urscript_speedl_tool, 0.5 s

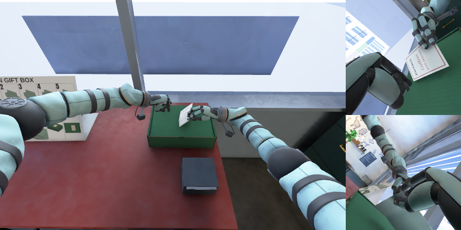R 73 464 456, -85 52 7, -52 -86 0, 0, tips 14 36 104, 20 43 105, 3 44 105. L -23 461 501, 34 93 18, -81 38 -45, 0, tips 18 -37 68, 15 -41 105, 5 -37 62. Base. Head 0 39. Camera 1408, 0 70 71, 100 0 0

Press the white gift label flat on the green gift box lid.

speedl(in_tool([-0.003, -0.001, 0.003, -0.02, 0.00, -0.09]), a=5) # right
rq_move(254) # right
set_thumb([0.002, 0.002, 0.000]) # right
set_index([0.000, 0.000, 0.000]) # right
set_middle([0.000, 0.000, 0.000]) # right
speedl(in_tool([0.000, 0.001, 0.000, 0.00, 0.00, 0.00]), a=5) # left
rq_move(255) # left
set_thumb([0.000, 0.000, 0.000]) # left
set_index([0.000, 0.000, 0.000]) # left
set_middle([0.000, 0.000, 0.000]) # left
set_base([0.000, 0.000, 0.000])
set_head([0.00, 0.00])
